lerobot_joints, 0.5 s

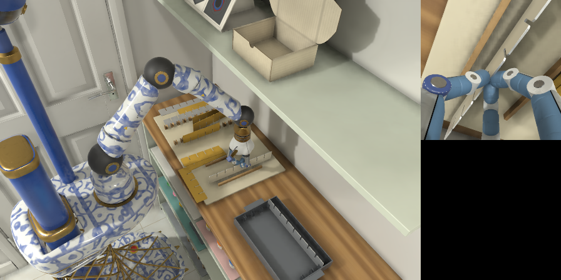R joints 1 37 -26 100 22 47 -119, 513 -164 56, 2 1 -100, 15 99 1, 0, tips 0 -10 144, 6 4 142, -6 3 142. Torso joints 540. Base. Camera -113 -831 1126, 41 56 -72, 80 -60 -1
{"j1.pos": 0.6, "j2.pos": 37.2, "j3.pos": -26.4, "j4.pos": 99.7, "j5.pos": 22.3, "j6.pos": 47.5, "j7.pos": -119.1, "grip.pos": 0, "thumb_x.pos": 0.0, "thumb_y.pos": -9.9, "thumb_z.pos": 143.9, "index_x.pos": 5.8, "index_y.pos": 3.6, "index_z.pos": 142.2, "middle_x.pos": -5.5, "middle_y.pos": 3.3, "middle_z.pos": 142.4, "t1.pos": 540.1, "forward.pos": 0.0, "left.pos": 0.0, "turn_left.pos": 0.0}

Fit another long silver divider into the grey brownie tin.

{"j1.pos": -0.4, "j2.pos": 33.1, "j3.pos": -28.1, "j4.pos": 98.0, "j5.pos": 19.6, "j6.pos": 53.0, "j7.pos": -116.3, "grip.pos": 0, "thumb_x.pos": 0.0, "thumb_y.pos": 1.8, "thumb_z.pos": 138.1, "index_x.pos": -7.4, "index_y.pos": -4.3, "index_z.pos": 134.7, "middle_x.pos": 7.3, "middle_y.pos": -4.6, "middle_z.pos": 134.7, "t1.pos": 540.2, "forward.pos": -0.1, "left.pos": -0.1, "turn_left.pos": 0.0}
